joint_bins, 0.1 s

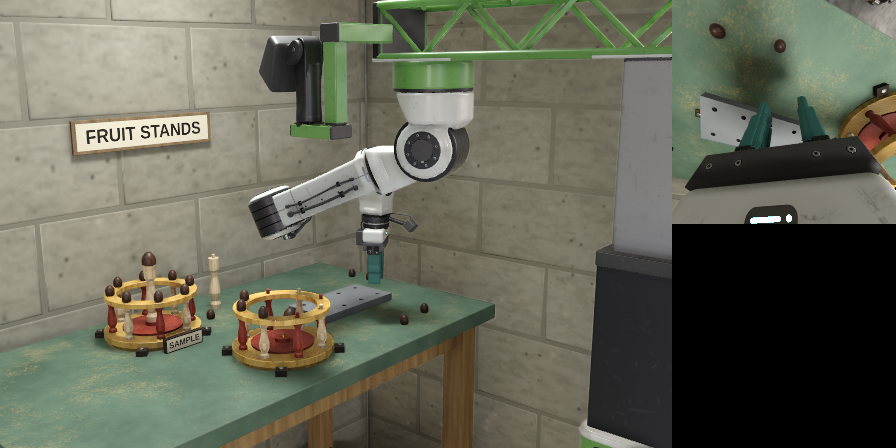R joints -19 66 90 102 -67 -95 -114, 677 -253 116, 0 1 -100, -52 85 1, 38. Torso joints 526. Base. Camera -462 1088 625, 67 -71 -21, -73 -69 -1

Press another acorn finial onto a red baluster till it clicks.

140 127 128 120 129 131 127 104 128 128 128 128
